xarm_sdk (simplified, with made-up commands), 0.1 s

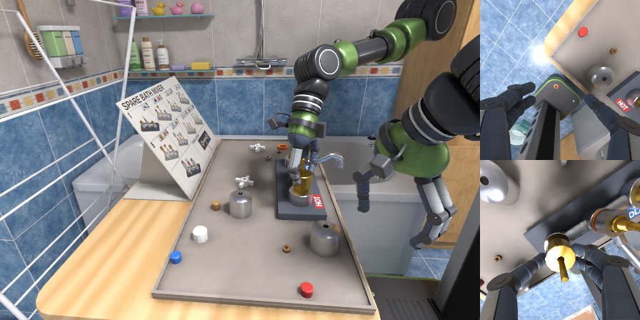R 490 87 105, -6 -9 -99, -44 -89 11, 35, tips 0 -27 144, 12 25 146, -12 25 146. L 380 295 143, 0 0 -100, 61 -79 0, 74, tips 0 46 145, 12 -45 146, -12 -45 147. Base. Camera 567 650 406, 11 -90 -43, -99 -11 -3
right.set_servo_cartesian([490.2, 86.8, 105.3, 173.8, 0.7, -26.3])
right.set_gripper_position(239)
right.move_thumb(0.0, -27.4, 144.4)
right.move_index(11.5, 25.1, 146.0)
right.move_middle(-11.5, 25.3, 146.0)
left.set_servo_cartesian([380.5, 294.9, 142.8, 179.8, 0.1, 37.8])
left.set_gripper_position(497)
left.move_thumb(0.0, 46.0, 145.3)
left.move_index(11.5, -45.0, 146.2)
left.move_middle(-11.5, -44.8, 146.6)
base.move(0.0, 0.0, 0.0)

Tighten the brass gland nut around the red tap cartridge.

right.set_servo_cartesian([491.0, 87.0, 106.5, 175.1, 0.2, -46.8])
right.set_gripper_position(140)
right.move_thumb(0.0, -1.2, 134.8)
right.move_index(11.5, 6.2, 140.1)
right.move_middle(-11.5, 5.6, 139.9)
left.set_servo_cartesian([380.1, 294.6, 143.0, 179.8, 0.1, 37.8])
left.move_thumb(0.0, 46.1, 144.8)
left.move_index(11.5, -45.4, 146.1)
left.move_middle(-11.5, -45.5, 146.4)
base.move(0.0, -0.3, 0.0)
